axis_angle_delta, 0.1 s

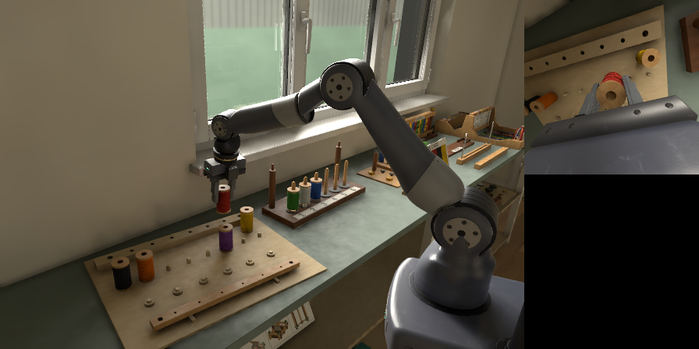R 670 -88 164, 15 -8 -98, -49 -87 0, 41. Base. Camera 160 793 649, 37 -85 -38, -91 -40 1

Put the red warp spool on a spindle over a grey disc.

position: -2.4 -4.8 1.3; rotation: -0.08 0.04 -1.00 6.0; gripper: 3.2
